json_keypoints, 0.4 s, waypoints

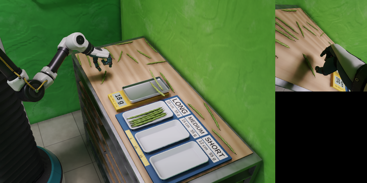R 457 -428 84, 3 -15 -99, 82 -56 11, 26, tips 15 20 125, 15 77 126, 6 44 74, -10 40 66, -21 39 59. Base. Camera -517 -1202 966, 66 39 -65, 51 -86 0
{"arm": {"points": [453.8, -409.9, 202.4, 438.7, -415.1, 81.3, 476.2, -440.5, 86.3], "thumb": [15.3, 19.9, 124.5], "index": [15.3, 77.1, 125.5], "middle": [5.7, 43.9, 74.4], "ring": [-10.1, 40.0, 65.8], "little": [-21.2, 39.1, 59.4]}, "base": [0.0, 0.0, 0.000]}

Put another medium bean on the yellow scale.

{"arm": {"points": [494.6, -364.3, 195.7, 483.5, -367.0, 75.2, 510.0, -384.9, 77.4], "thumb": [15.1, 28.7, 123.6], "index": [15.4, 64.8, 124.5], "middle": [5.8, 43.8, 73.3], "ring": [-10.2, 40.1, 65.4], "little": [-21.2, 39.1, 58.4]}, "base": [0.0, 0.1, 0.000]}
